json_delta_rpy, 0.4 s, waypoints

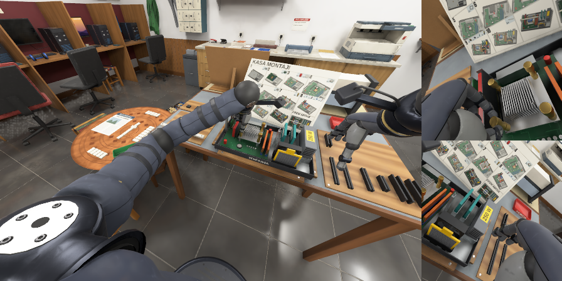R 499 -151 996, 0 0 -100, 100 0 0, 96, tips 15 -12 123, 21 106 124, 4 106 125, -13 107 122, -28 104 102. L 615 126 894, 0 0 -100, -96 -27 0, 3, tips 15 -35 124, 16 -61 125, 6 -44 67, -10 -40 59, -21 -40 53. Base. Camera 125 36 1262, 66 32 -68, 44 -90 0

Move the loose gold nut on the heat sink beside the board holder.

{"right": {"position": {"x": -0.1, "y": 0.0, "z": 0.0}, "thumb": {"thumb_x": -0.1, "thumb_y": 0.0, "thumb_z": 0.0}}, "left": {"position": {"x": 0.1, "y": 0.0, "z": 2.2}, "grip": 0.00, "thumb": {"thumb_x": 1.1, "thumb_y": -10.4, "thumb_z": -3.0}, "index": {"index_x": 1.3, "index_y": 10.1, "index_z": -3.1}, "middle": {"middle_x": 0.1, "middle_y": -1.0, "middle_z": -4.0}, "ring": {"ring_x": 0.3, "ring_y": -1.8, "ring_z": -2.5}, "little": {"little_x": 0.0, "little_y": -1.0, "little_z": -2.2}}}
